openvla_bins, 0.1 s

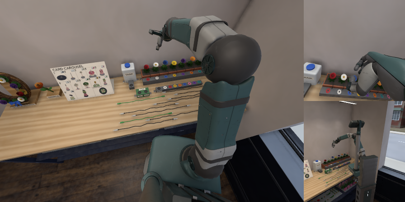R 36 -351 713, -30 37 88, 17 -89 43, 10, tips 17 29 106, 18 65 108, 6 43 74. Base. Head 11 60. Camera 890, 0 -50 -86

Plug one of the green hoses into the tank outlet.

113 136 141 127 125 125 28 128 128 128 128 128 128 128 128 128 128 128 128 128 128
